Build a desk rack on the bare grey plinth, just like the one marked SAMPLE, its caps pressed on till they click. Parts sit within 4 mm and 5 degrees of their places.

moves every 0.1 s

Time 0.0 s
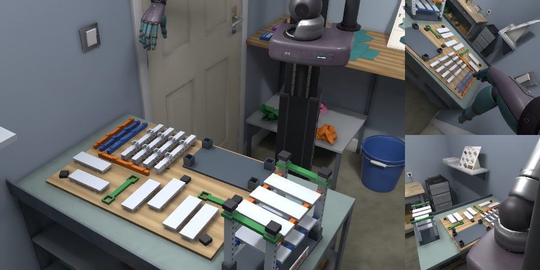C534 R456661652500600500463500407096t515488623i521606624m504606625r487607622l472604602e536563663

R501499500
hold
Ri501500500r500489501l500498501
Ri502500500m501500500r500458494l502476507
Rm502500500r502436467l506446496
Rm502500500r503448447l507438468
Ri501500500r502475456l504461454
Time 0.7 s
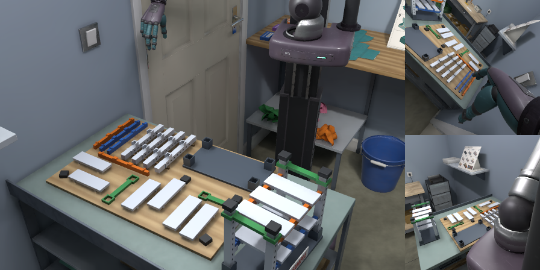C534 R456661652500600500463500407096t515488623i523605624m505606625r488551604l476564606e536563663

Rl502488462
hold
Rt500501500i500499500m500499500r500501495l501501494
R505500495500498500500t500512501i500485501m500488500
R510501488500495500500i500485501l500500499
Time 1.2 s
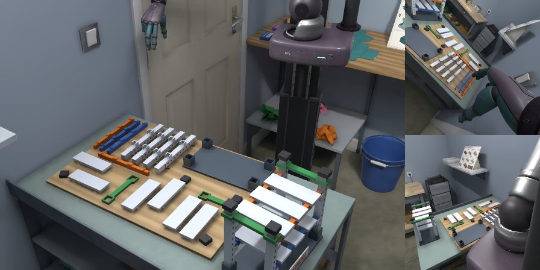C534 R456661652500600500463500407096t515491624i524601625m506603625r490540567l479539560e536563663

R520502476501490499500t500515501i500487500m500488500
R531503464501484498500t500513500i500489500m500488500
R540504453501479497500t500513500i500488500m500488500
R545505446501475497500t500513500i500488500m500488500
R548506443502474496500t500512500i500488500m500488500
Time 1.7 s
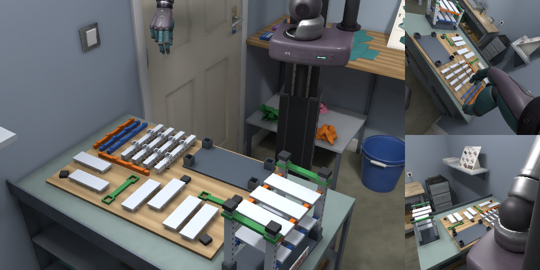C534 R467663639502600501483502401054t515512624i524579625m506583625r490540567l479539560e538559659

R549506442502473496500t500510500i500489500m500488500
R549506441502473496500t500509500i500495500m500488500
R549505441501473496500t500502500i500496500m500495500
R550505441501474496500t500503500i500498500m500496500
R550505442501474496500t500499500i500499500m500499500
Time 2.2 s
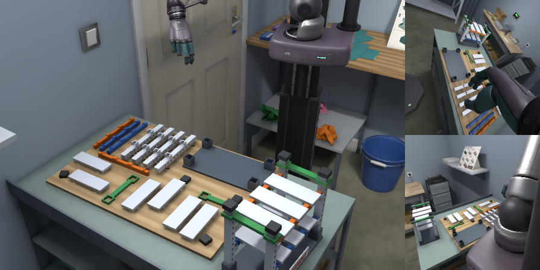C534 R484665619506600505515504401032t515523624i524569625m506570626r490540567l479539560e540556651

R550506442501474496500t500505499i500497499m500496499r500500499l500500499
R550506442501473496500t500501500i500499500m500499500l501500500
R549506442501473496500t500506499i500497499m500497499l500500499
R549506442501473497500t501511498i499495499m500495498r500500497l500500497
R550506442501473496500t500500501i500501500m500501500r500501500l500500501
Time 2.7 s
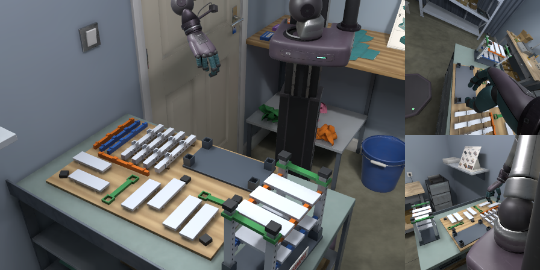C534 R505667594508599510552504415021t515529623i523565624m506565624r490540565l478539558e540556642

R550506442501474496500t500497501r500500501
R550505442502474496500l500500502
R549505442502474497500
R550505442501473497500
R550506442501473497500
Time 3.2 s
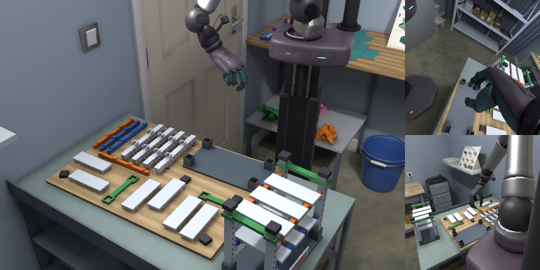C534 R522669575509598515576503435027t515526624i523568625m506568625r490540566l478539560e536559629

R547505446501475496500
R543505451501477497500
R535504461501482497500
R526503472500487498500
R517501482500492499500
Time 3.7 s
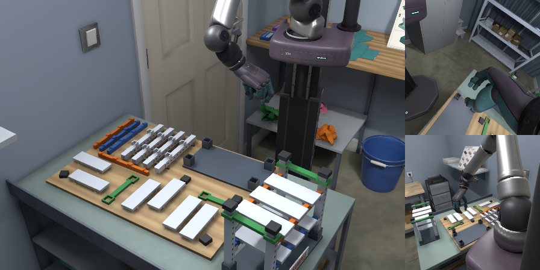C534 R539672555508598519592500462027t515526624i523568625m506568625r490540566l478539560e533565614

hold
R505500496
R502500499500499500500
hold
hold
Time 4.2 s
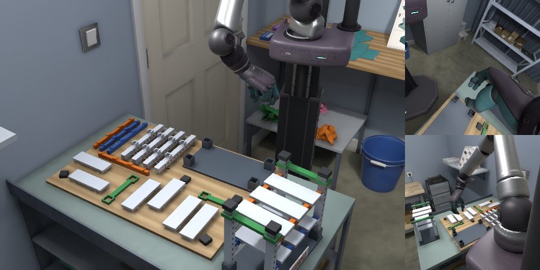C534 R542672552507598520594500467027t515526624i523568625m506568625r490540566l478539560e533566611

hold
hold
hold
R501499502
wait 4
B502496497
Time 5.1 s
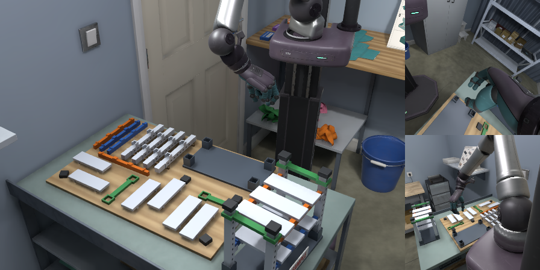C534 R542672552507598520594500467027t515526624i523568625m506568625r490540566l478539560e533566611

B505486488
B510471477
B515458466
B519448459
B520442454
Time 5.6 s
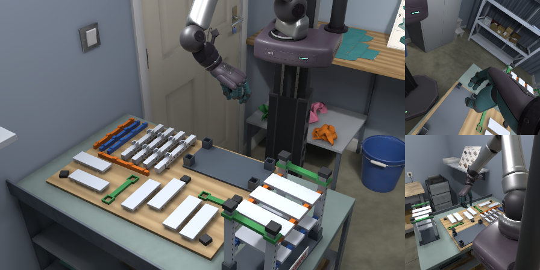C534 R516672558509598519591500459027t515526624i523568625m506568625r490540566l478539560e513566618

B520441453
B519445455
B516452461
B513463470
B508477481
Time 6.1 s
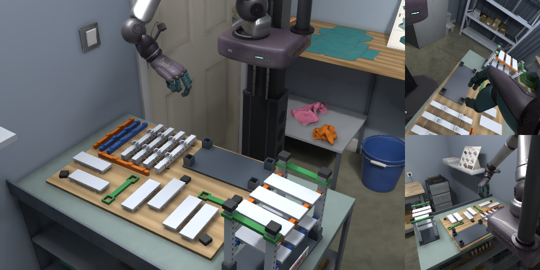C534 R474672573512598517584499446027t515526624i523568625m506568625r490540566l478539560e481566633

B503491492
hold
hold
hold
hold
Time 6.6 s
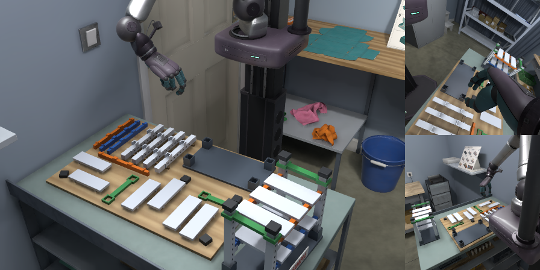C534 R473672574512598517583500445027t515526624i523568625m506568625r490540566l478539560e479566634

hold
hold
hold
hold
R501501501
R501506501e500507500
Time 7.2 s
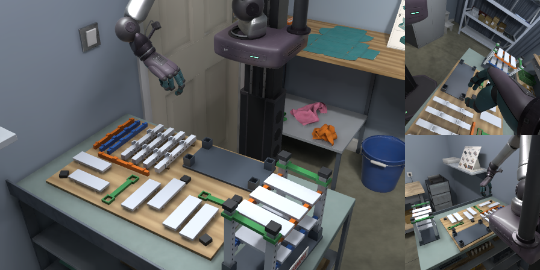C534 R472672574512598517583500444027t515526624i523568625m506568625r490540566l478539560e478566634

R501512501e500513500
R501520501e500521500
R501526501e499527499
R501533501e497532498
R501535501e497533498
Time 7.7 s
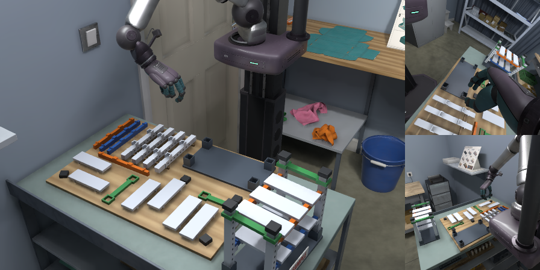C534 R472680575512598517583500444027t515526624i523568625m506568625r490540566l478539560e478574634

R501533501e498532499
R500531501e499531499
R500529501e499530500
R500528501e500529500
R501528500e500529500
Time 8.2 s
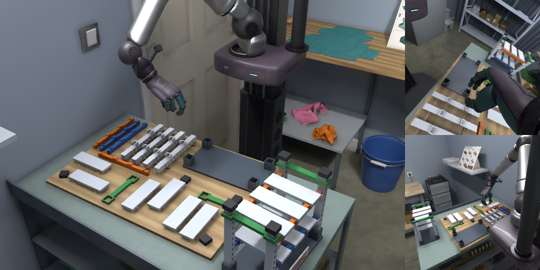C534 R472691575512598517583500445027t515526624i523568625m506568625r490540566l478539560e477585634

R501528500e500529500
R501527500e500529500
R501528501e500529500
R501528501e500529500
R501528501e500529500
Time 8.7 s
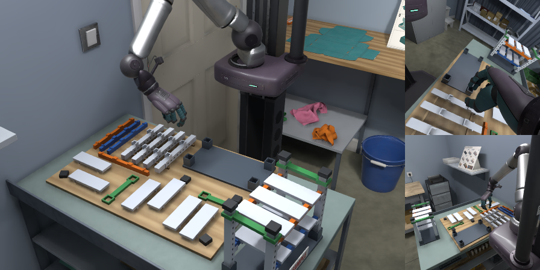C534 R472702574512598517583500444027t515526624i523568625m506568625r490540566l478539560e477597634

R501528501e500529500
R501528501e500529500
R500527501e500529500
R500524501e502527500
R500518501e503523501
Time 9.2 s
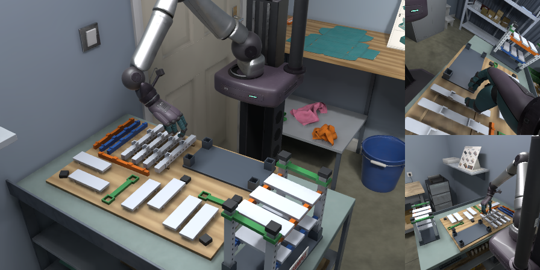C534 R472714575512598517583500444027t515526624i523568625m506568625r490540566l478539560e478608634

R501511501
hold
hold
hold
hold
R499509500
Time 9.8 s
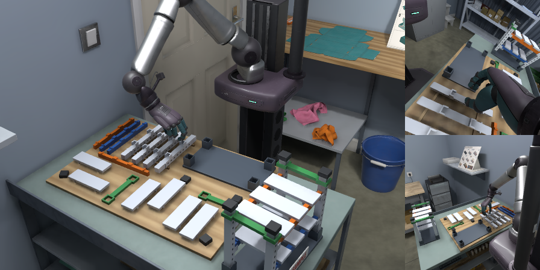C534 R472717575512598517583500444027t515526624i523568625m506568625r490540566l478539560e478611634

R498516500
R497521501
R497520501
R498515501
R500509501
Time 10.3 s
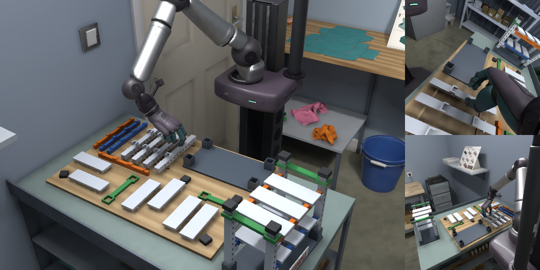C534 R471723575512598517583500444027t515526624i523568625m506568625r490540566l478539560e475615633

hold
hold
hold
hold
R500507500
R500515500
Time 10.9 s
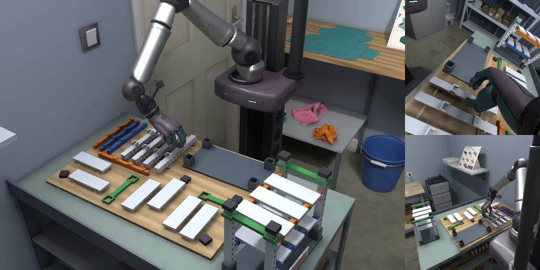C534 R471725575512598517583500444027t515526624i523568625m506568625r490540566l478539560e474616633

R500522500
R500525501
R501523501
R501520501
R501513501
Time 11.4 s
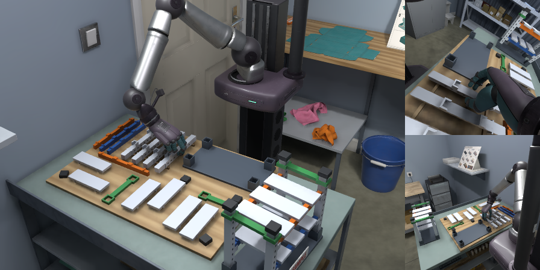C534 R471733575512598517583500445027t515526624i523568625m506568625r490540566l478539560e471621631

hold
hold
hold
Rt500506500i500496500m500496500
hold
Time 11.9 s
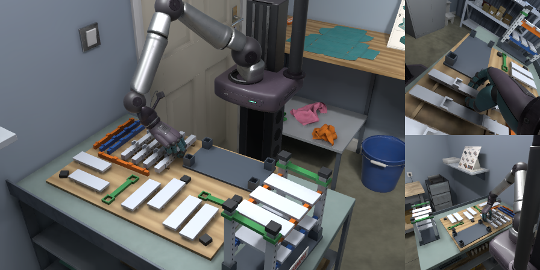C534 R471735575512598517583500445022t515529625i524566625m506566625r490540566l478539560e470622631

Ri500496500m500495500
Rt500505500i500496500m500495500
Rt500500499i500496500m501500500
Rt500503499i500499500m500499499
Rt501510497i499497499m500496498r500500498l501500499
Rt501517495i499495498m499493497r500500497l501500497
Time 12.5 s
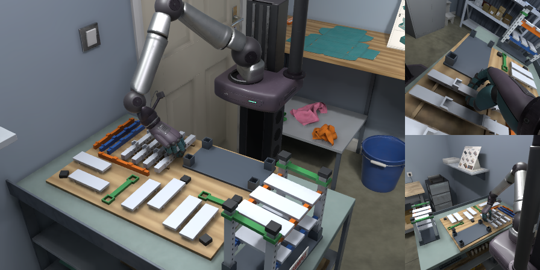C534 R471735575512598517583500444017t515531624i524563625m506563625r490540566l478539559e470622631

R501498500t502518494i499493497m500492497
R501491500r500500497l501500497
R502481499500501501500i499492498r500500497l501501498
R505469495501503504500t501515495l501501498
R510460490502505507500i499492498m499491497r500500497l500500498
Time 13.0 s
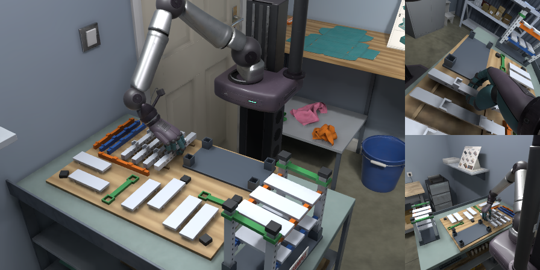C534 R471731574511598517583501444015t515533624i524563625m507563625r490540561l479540555e472619631

R516459484503508512500
R520463478505511516500r500501497l500500498
R521468476505513519500
R521470476506514520500
R520472478505514521500r500501498l500501498
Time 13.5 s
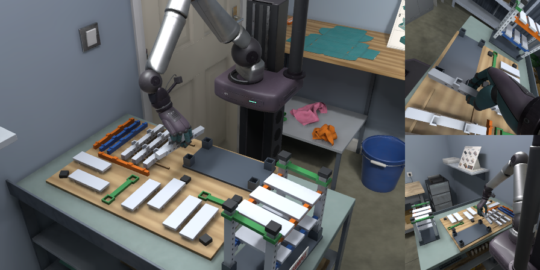C534 R477717567494597523572520434015t515533624i524563625m506563625r490541558l479540553e489604629

R518472480504514522500
R517473483504513522500
R515474484503513523500r499501499l500501499
R514475486502513523500
R513477488501512523500
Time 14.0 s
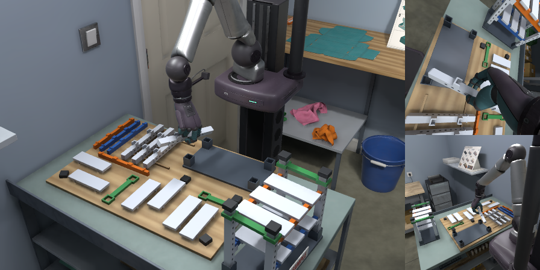C534 R482707560471590531550542424015t515533624i524563625m506563625r490542556l478542551e509593625

R511478490501512523500
R510480492500512524500
R509481493499512524500
R509483495498511524500
R508485496497511524500
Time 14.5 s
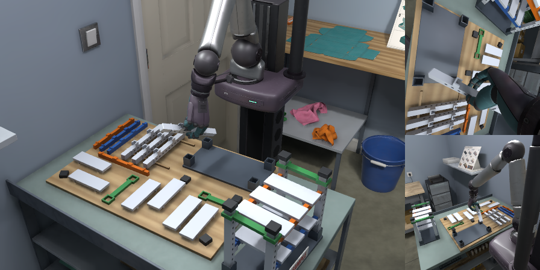C534 R485700557452579537525553419015t515533624i524563625m506563625r490542556l478542551e525589624

R507488498496511524500
R505490499495511524500
R504492500494511524500
R503493501493510524500
R503495502492510523500
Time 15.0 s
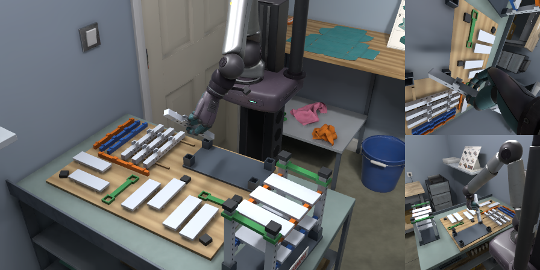C534 R487696556434562542494551414015t515533624i524563625m506563625r490542556l478542551e534588622

R502497502492510523500
R501499503491510523500
R500501503490510523500
R500503503490510523500
R499504503490510523500
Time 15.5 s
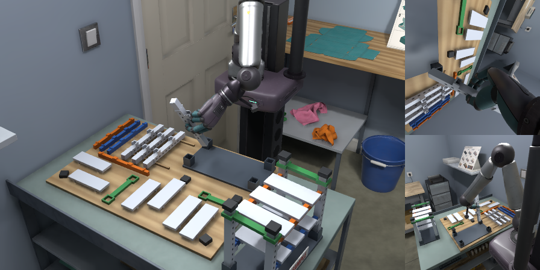C534 R487695557424547545471538412015t515533624i524563625m506563625r490542556l478542551e539591614

R498506504490510523500
R497507505489510523500
R496508504489509522500
R496508504490508520500
R496507503492507518500
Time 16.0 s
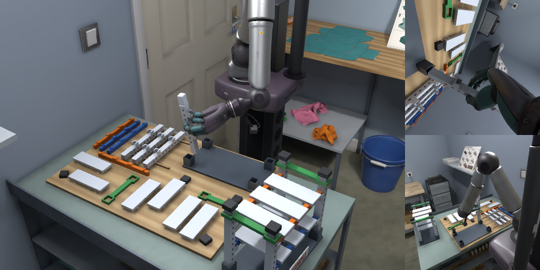C534 R485697558419529551450511414015t515533624i524563625m506563625r490542556l478542551e545599600

R497505503494506514500
R498503502495504510500
R499502502
R499501502498502503500
Rt500514496i499492497m500491496r500501500
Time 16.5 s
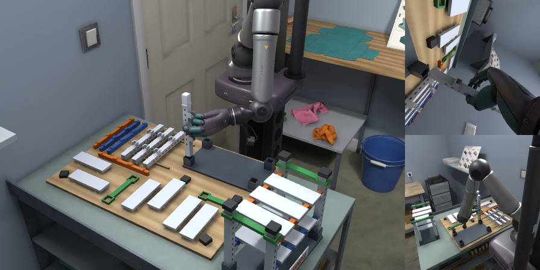C534 R484699559418521554445499417015t515533624i524563625m506563625r490542556l478542551e548604592

hold
R500500501500500500500
hold
Rt500516495m499492497
R500499502
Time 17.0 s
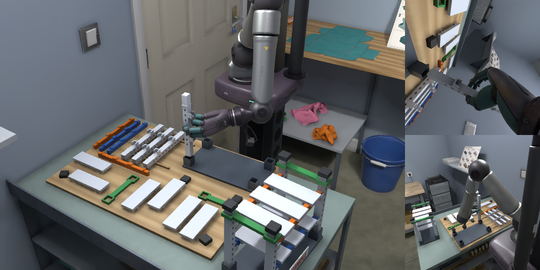C534 R484699559419521554444498417015t515532624i524562625m507562625r490543556l478542551e548605591

hold
R499503502501500500500
R498507502503500501500
R498511502
R499514502
